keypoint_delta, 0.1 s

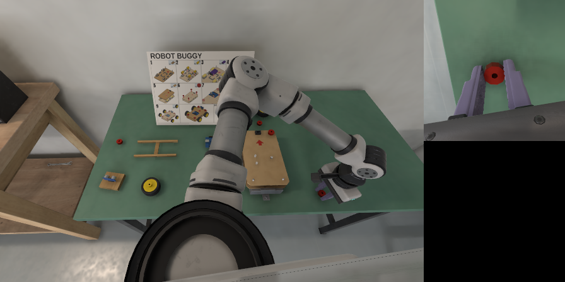R 380 613 218, 0 100 1, -24 -1 97, 23. Base. Head -7 54. Camera 634, 0 81 58, 100 0 0

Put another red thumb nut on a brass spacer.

R496471502498499507500500489 B500500500
